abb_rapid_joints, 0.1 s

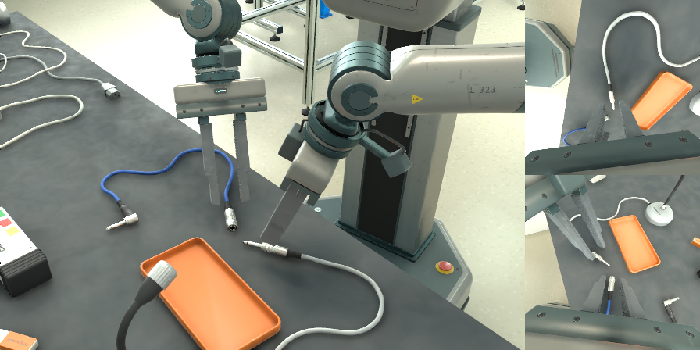R joints 99 21 -113 113 -118 49 58, 599 43 53, 34 37 -87, 73 -68 0, 32. L joints 88 44 -96 107 90 -62 -10, 613 138 52, 12 -35 -93, 95 30 0, 32. Torso joints 658. Camera 1125 499 608, -64 -48 -60, -60 80 0
T_ROB_R: MoveAbsJ [99.0,21.1,-113.5,113.3,-117.5,48.7,58.3], vmax, fine, tool0;
T_ROB_R: g_MoveTo 31.9;
T_ROB_L: MoveAbsJ [87.8,43.9,-96.1,107.2,89.5,-61.5,-10.0], vmax, fine, tool0;
T_ROB_L: g_MoveTo 32.0;
Set_torso [657.5];

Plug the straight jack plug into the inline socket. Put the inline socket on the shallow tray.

T_ROB_R: MoveAbsJ [96.2,20.5,-114.6,112.1,-121.1,47.9,59.5], vmax, fine, tool0;
T_ROB_L: MoveAbsJ [85.8,43.5,-97.5,106.4,87.4,-59.2,-10.3], vmax, fine, tool0;
